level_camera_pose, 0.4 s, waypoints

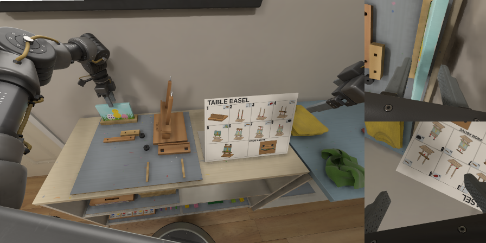R 430 246 339, 9 82 57, -73 44 -52, 110. L -375 466 579, -1 100 0, -11 0 99, 40. Camera 1380, 0 73 68, 100 0 0
R607562335509582557427544448110 L406616395499600500489500599040

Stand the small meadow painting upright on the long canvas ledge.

R608562335 L406624395499600500489500599040
